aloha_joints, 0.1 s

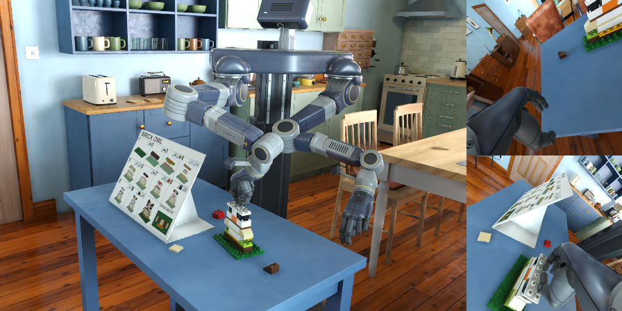R joints 36 88 -108 83 108 -104 -152, 391 -225 134, 0 1 -100, -95 -32 0, 0, tips 17 38 106, 19 57 108, 7 44 74, -10 40 66, -21 39 60. L joints -60 62 104 96 -22 -79 -91, 483 96 58, 0 1 -100, -75 67 0, 47, tips 15 -16 124, 24 -77 125, 6 -77 125, -10 -40 66, -21 -39 60. Torso joints 560. Base. Camera 1565 -470 641, -94 18 -28, 17 98 3
[-1.049, 1.076, 1.808, 1.683, -0.390, -1.379, -1.584, 0.49, 0.015, -0.016, 0.124, 0.024, -0.077, 0.125, 0.006, -0.077, 0.125, -0.010, -0.040, 0.066, -0.021, -0.039, 0.060, 0.620, 1.540, -1.885, 1.448, 1.886, -1.818, -2.646, 0.00, 0.017, 0.038, 0.106, 0.019, 0.057, 0.108, 0.007, 0.044, 0.074, -0.010, 0.040, 0.066, -0.021, 0.039, 0.060, 0.560, 0.000, 0.000, 0.000]

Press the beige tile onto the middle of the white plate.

[-1.050, 1.075, 1.809, 1.683, -0.389, -1.378, -1.585, 0.49, 0.015, -0.015, 0.124, 0.024, -0.077, 0.125, 0.006, -0.078, 0.125, -0.010, -0.040, 0.066, -0.021, -0.039, 0.059, 0.649, 1.558, -1.861, 1.453, 1.911, -1.838, -2.624, 0.20, 0.016, 0.022, 0.107, 0.017, 0.072, 0.107, 0.007, 0.044, 0.074, -0.010, 0.040, 0.066, -0.021, 0.039, 0.060, 0.560, 0.000, 0.000, 0.000]
